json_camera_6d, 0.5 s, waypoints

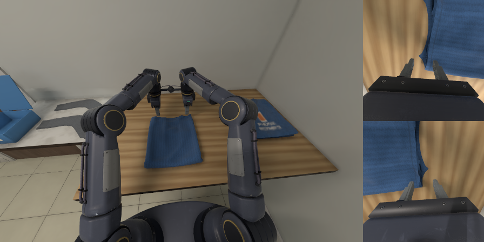R 30 -74 753, -1 65 76, -11 -76 64, 50. L -143 -65 743, -1 65 76, 10 76 -64, 50. Base. Head -6 45. Camera 555, 0 -70 -71
{"right": {"position": [0.030, -0.074, 0.753], "rotation": [-0.994, 0.074, -0.076, -0.106, -0.757, 0.645], "gripper": 0.050}, "left": {"position": [-0.143, -0.065, 0.743], "rotation": [0.994, -0.075, 0.074, 0.105, 0.758, -0.643], "gripper": 0.050}, "base": [0.000, 0.000, 0.000], "head": [-0.106, 0.787]}

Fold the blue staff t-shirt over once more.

{"right": {"position": [0.033, -0.089, 0.735], "rotation": [-0.994, 0.076, -0.074, -0.106, -0.773, 0.626], "gripper": 0.050}, "left": {"position": [-0.146, -0.078, 0.724], "rotation": [0.994, -0.076, 0.072, 0.105, 0.774, -0.624], "gripper": 0.050}, "base": [0.000, 0.000, 0.000], "head": [-0.104, 0.786]}
